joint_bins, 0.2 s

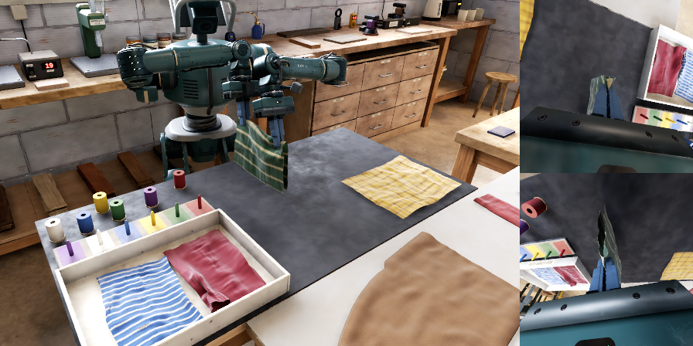R joints 111 5 -85 104 -90 96 -101, 381 61 199, 38 -1 -93, -33 93 -14, 2. L joints 101 31 -83 98 75 -92 -94, 543 115 198, 46 3 -89, 33 -93 14, 2. Torso joints 291. Base. Camera 1440 -224 651, -83 26 -50, 29 96 2

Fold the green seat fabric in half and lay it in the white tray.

130 129 121 114 123 132 106 4 123 120 131 107 122 143 122 0 128 128 128 128
